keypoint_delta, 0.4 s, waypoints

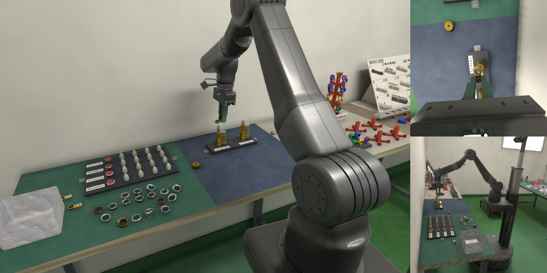R 58 417 950, -7 100 -4, -39 1 92, 13. Base. Camera 1358, -2 47 88, 100 3 0

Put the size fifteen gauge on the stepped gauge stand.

R505505506493501514503500490 B500500500
